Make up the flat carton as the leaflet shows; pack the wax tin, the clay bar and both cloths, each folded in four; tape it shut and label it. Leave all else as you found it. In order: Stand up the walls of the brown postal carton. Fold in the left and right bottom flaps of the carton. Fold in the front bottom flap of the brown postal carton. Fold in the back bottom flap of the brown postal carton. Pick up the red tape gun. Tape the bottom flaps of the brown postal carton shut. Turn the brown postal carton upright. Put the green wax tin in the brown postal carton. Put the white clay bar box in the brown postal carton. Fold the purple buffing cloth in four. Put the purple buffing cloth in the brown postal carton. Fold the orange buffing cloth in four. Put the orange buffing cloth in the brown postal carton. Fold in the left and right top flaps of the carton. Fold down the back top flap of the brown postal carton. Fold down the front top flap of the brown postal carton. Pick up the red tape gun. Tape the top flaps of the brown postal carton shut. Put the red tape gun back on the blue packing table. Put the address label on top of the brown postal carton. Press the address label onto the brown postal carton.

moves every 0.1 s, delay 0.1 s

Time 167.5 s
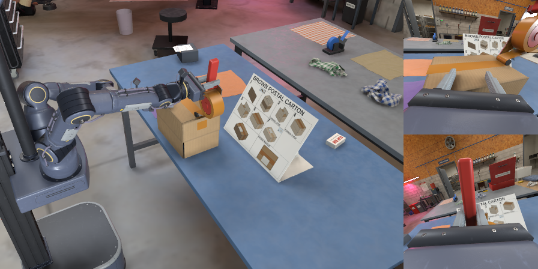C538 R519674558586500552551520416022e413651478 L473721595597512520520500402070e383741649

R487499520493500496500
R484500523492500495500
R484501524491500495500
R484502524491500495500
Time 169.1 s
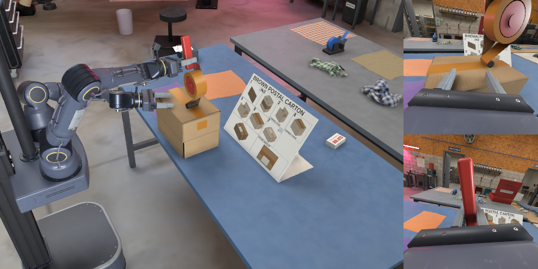C538 R497671594586499552550472418022e413644498 L473721595597512520520500402070e383741649

R485505524496500498500
R485505524497500498500
R485505524497500499500
R484505524497500499500
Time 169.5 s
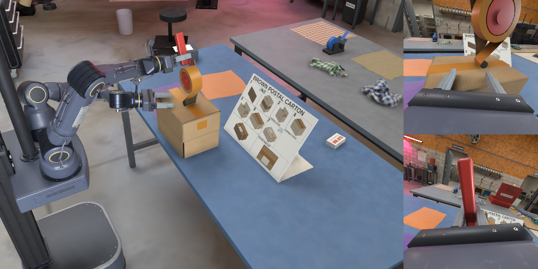C538 R491671604585499552548462421022e416645504 L473721595597512520520500402070e383741649

R484505524497500499500
R485505524498500499500
R485505524498499499500
R484505524497499499500e509507519
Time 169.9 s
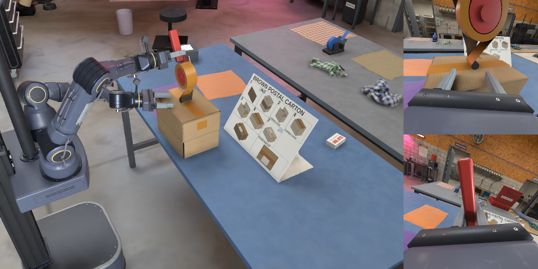C538 R485672613586500552546456423022e418646511 L473721595597512520520500402070e383741649

R484505524497500499500
R485505524498500499500
R486504522498500499500
R490503514
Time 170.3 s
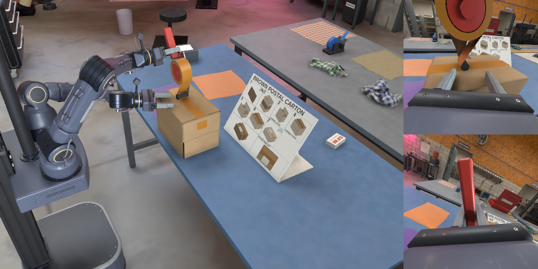C538 R479674623585500552545449426022e420648519 L473721595597512520520500402070e383741649

R496502505
hold
hold
R495504508500500500500
